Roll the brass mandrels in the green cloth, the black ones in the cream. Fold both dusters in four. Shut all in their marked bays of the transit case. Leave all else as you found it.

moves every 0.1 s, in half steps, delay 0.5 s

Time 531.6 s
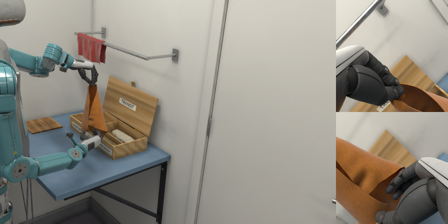C520 R425675632465497594594500535034t515523624i521571625m504571626e380660522 L425620644532593520421538452000t512455623i521457622m505447626e355616679

R495498507e501498503
Re499500502
hold
hold
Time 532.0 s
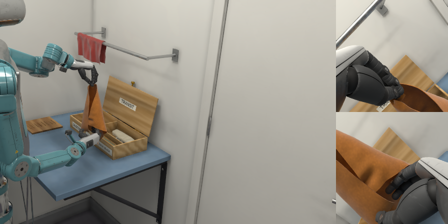C520 R422674636465497594594500535034t515523624i521571625m504571626e381660523 L425620644532593520421538452000t512455623i521457622m505447626e355616679

hold
hold
hold
hold
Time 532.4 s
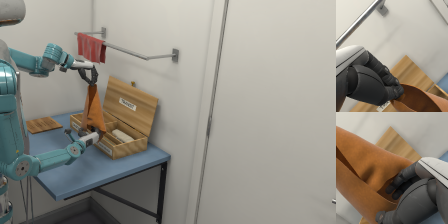C520 R422674637465497594594500535034t515523624i521571625m504571626e381660524 L425620644532593520421538452000t512455623i521457622m505447626e355616679

hold
hold
hold
hold
hold
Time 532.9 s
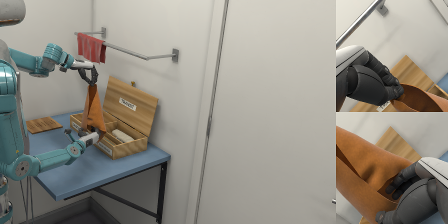C520 R422674637465497594594500535034t515523624i521571625m504571626e381660524 L425620644532592520421538452000t512455623i521457622m505447626e355616679

R498500499t500503500i500497500m500496500
R497500501t500505500i500495500m500494500e508500496
R497500501500498500500t500505500i500495500
R499500502t500505500i500495500m500494500
R499500504t500504500i500495500m500494500
R499500504500498500500t500504500i500494500m500494500
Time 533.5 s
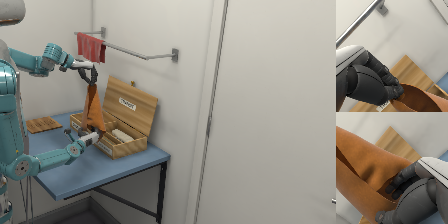C520 R422674637465497594594500535033t515523624i521571625m504571626e381660524 L425620644532593520421538452000t512455623i521457622m505447626e355616679

Rt500504500i500494500m500494500
Rt500504500i500494500m500494500
Rt500504500i500494500m500494500
Rt500504500i500494500m500494499
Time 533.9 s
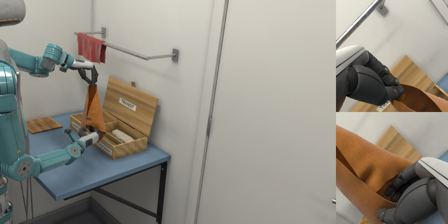C520 R421674637464497593593500536021t515528624i521565626m504564626e382660523 L425620644532593520421538452000t512455623i521457622m505447626e355616679

Rt500504500i500494500m500494499
Rt500504500i500494499m500494499
Rt500505500i500493499m500495500
Rt500505500i500494499m500496500
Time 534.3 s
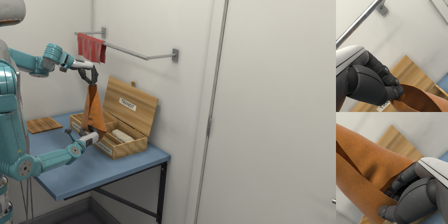C520 R421674638464497593593500537010t515533624i521558626m504557626e383660524 L425620644532593520421538452000t512455623i521457622m505447626e355616679

Rt500505500
Rt500507500
Rt500507498i499496499m500498499
Rt501513496i499492497m501495498
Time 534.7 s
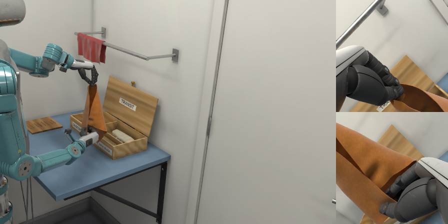C520 R421674638464497593593500536000t515537624i521552626m504550625e383660524 L425620644532593520421538452000t512455623i521457622m505447626e355616679

Rt502519493i498488495m501493497
Rt502521492i498487494
hold
hold
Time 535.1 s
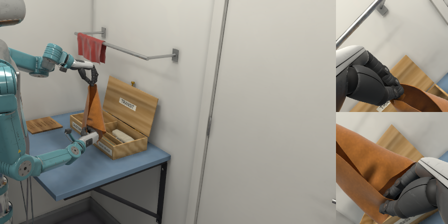C520 R421674638464497593593500536000t515538626i522549625m504548626e383660523 L425620644532593520421538452000t512455623i521457622m505447626e355616679

hold
hold
hold
hold
hold
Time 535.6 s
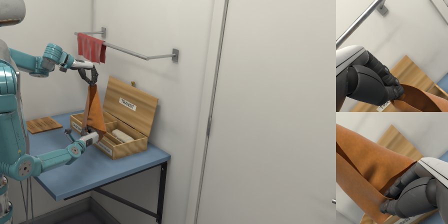C520 R421674638464497593593500536000t515539625i522549625m504547626e383660523 L425620644532593520421538452000t512455623i521457622m505447626e355616679

hold
hold
hold
R505498493502496494500 L497502501
